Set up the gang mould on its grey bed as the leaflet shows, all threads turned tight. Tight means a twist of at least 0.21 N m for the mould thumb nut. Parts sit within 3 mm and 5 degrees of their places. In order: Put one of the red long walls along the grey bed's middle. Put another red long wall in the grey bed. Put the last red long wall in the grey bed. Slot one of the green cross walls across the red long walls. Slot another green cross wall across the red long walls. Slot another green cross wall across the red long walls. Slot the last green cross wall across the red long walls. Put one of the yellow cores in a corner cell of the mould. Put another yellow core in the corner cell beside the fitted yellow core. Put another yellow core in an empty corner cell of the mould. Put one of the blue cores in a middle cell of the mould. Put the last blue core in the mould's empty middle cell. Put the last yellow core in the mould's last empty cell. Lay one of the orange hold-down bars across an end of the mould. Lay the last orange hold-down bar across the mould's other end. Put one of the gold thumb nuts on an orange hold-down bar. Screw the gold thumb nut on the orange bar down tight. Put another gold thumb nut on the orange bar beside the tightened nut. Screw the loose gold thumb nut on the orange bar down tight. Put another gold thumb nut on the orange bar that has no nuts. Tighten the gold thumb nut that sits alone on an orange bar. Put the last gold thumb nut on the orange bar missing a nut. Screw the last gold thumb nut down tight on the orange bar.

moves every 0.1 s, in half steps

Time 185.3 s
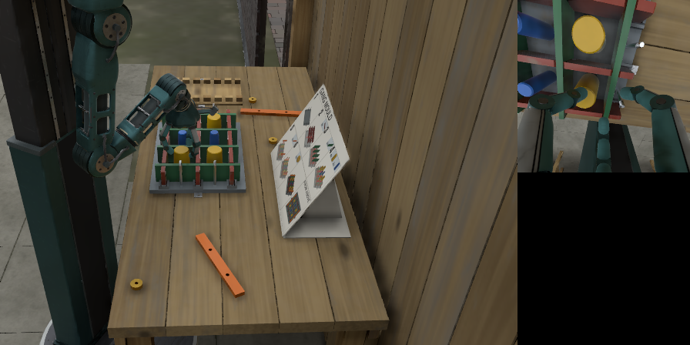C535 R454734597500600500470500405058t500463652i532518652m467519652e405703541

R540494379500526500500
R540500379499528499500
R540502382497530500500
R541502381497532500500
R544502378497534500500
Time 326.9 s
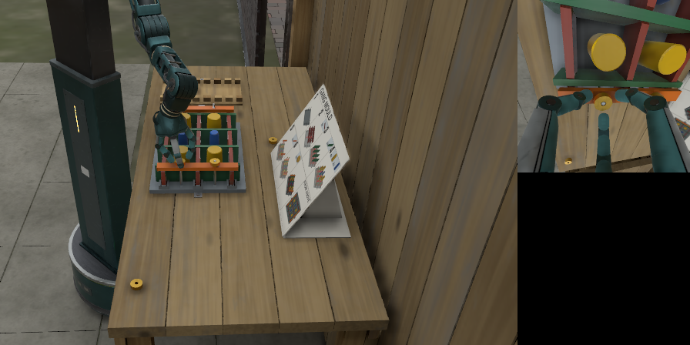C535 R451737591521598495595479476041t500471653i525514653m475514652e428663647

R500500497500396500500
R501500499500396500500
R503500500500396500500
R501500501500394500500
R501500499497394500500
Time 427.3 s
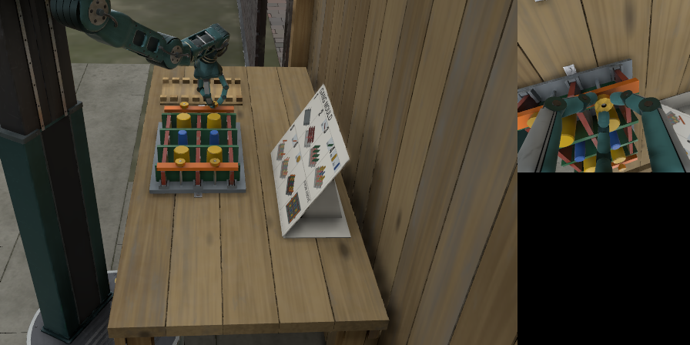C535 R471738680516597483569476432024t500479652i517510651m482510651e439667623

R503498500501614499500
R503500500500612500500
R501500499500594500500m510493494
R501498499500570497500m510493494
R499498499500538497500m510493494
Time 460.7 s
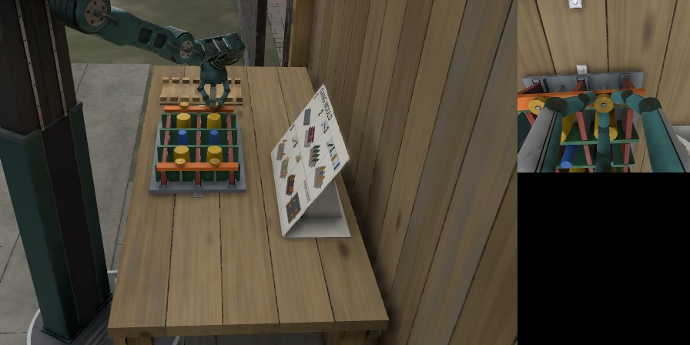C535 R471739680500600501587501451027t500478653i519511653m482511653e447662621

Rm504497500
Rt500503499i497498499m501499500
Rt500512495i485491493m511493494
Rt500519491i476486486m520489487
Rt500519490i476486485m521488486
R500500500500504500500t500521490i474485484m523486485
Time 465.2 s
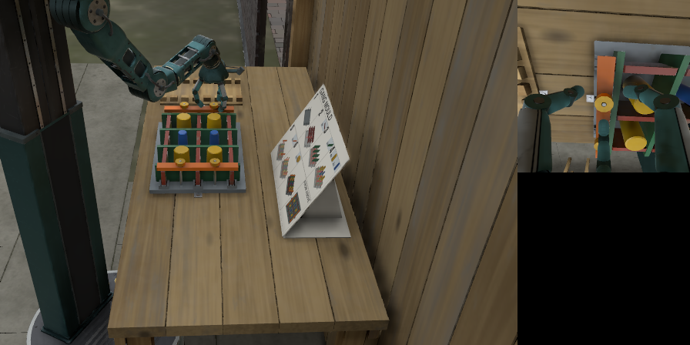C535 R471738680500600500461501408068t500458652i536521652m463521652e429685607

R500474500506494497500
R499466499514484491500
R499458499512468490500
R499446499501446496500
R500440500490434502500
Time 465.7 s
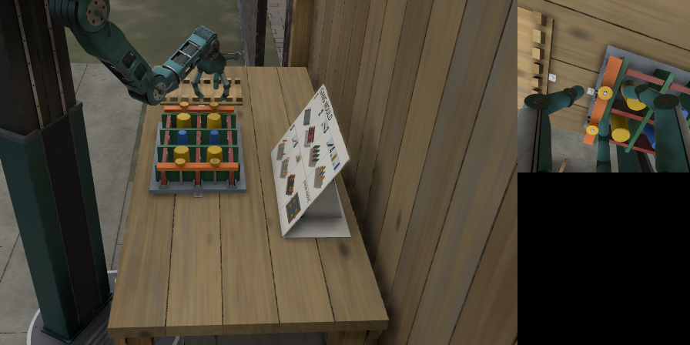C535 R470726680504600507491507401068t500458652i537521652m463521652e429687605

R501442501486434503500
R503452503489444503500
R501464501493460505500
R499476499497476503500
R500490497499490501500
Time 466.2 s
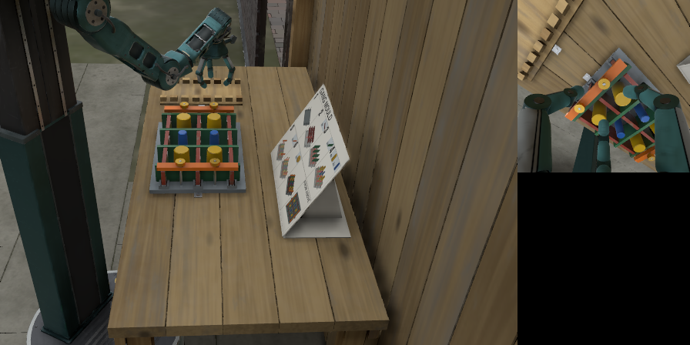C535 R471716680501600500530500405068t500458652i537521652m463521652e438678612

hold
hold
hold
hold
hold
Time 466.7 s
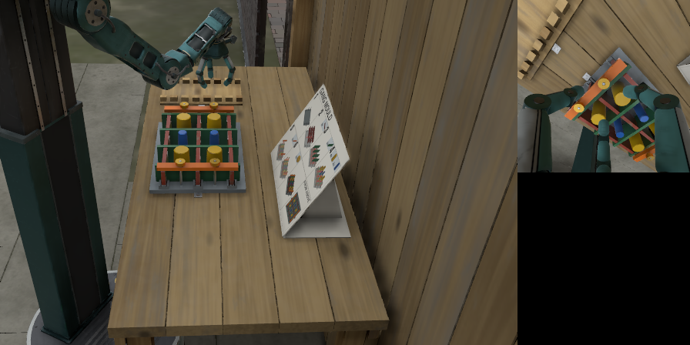C535 R471716680500600500530500405068t500458652i537521652m463521652e438678612

hold
hold
hold
hold
hold
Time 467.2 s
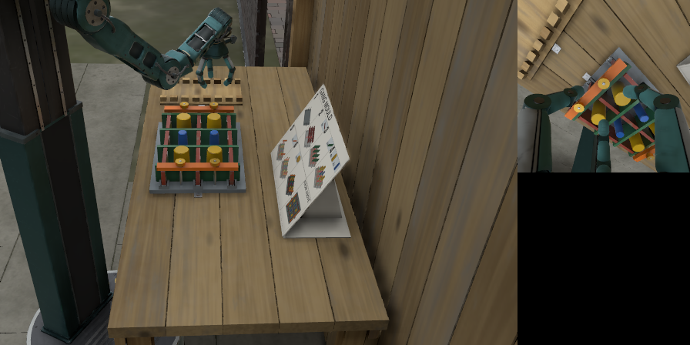C535 R471716680500600500530500405068t500458652i537521652m463521652e438678612

done
